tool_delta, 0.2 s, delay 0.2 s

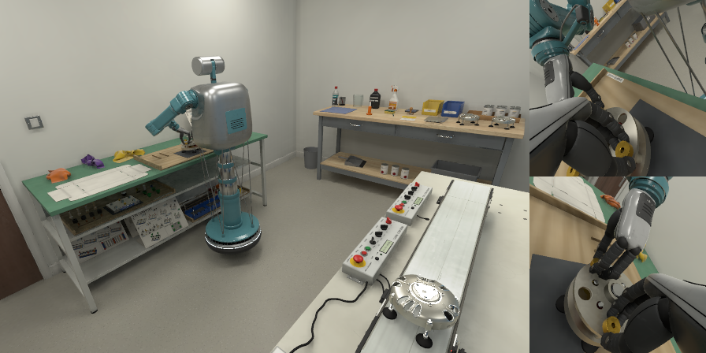R -595 635 2249, 1 100 0, -100 1 -5, 17, tips 14 30 124, 24 63 125, 7 62 126. L -668 635 2166, -1 100 0, -78 -1 -62, 18, tips 15 -29 124, 24 -62 126, 7 -61 126. Base. Camera 739, -2 41 91, 100 4 0

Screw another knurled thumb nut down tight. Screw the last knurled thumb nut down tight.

R501501499500500605486t501503499i500498499m500498499 L499501499501500605485t500497499i500502499m500502499 B500500500
